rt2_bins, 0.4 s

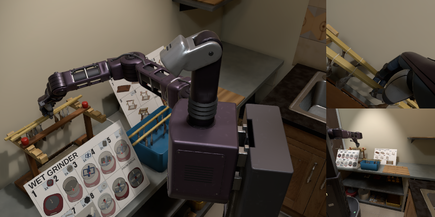R 628 -328 278, 0 0 -100, 86 -51 -1, 5, tips 11 30 104, 20 47 106, 5 48 105, -8 36 47, -18 35 43. Base. Camera 58 624 1079, 11 -79 -60, -99 -14 1

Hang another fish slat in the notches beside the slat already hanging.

0 127 128 116 128 128 118 255 128 128 128 128 128 128 128 128 128 128 128 128 128 128 128 128 128 128
